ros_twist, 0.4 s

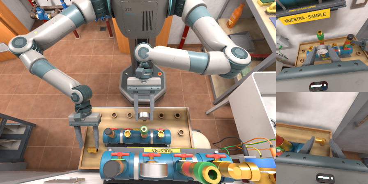R 793 -219 94, 73 3 -69, 4 -100 0, 67. L 680 42 225, 79 3 -62, 3 -100 -1, 49. Base. Camera 835 49 796, -43 -6 -90, -5 100 -4

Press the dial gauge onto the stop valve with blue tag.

right_twist: {linear: {x: 0.000, y: -0.002, z: 0.000}, angular: {x: 0.00, y: 0.00, z: 0.00}}
right_gripper: {position: 0.067}
left_twist: {linear: {x: 0.125, y: -0.128, z: 0.022}, angular: {x: 0.01, y: 0.00, z: 0.00}}
left_gripper: {position: 0.039}
cmd_vel: {linear: {x: 0.000, y: 0.000}, angular: {z: 0.000}}
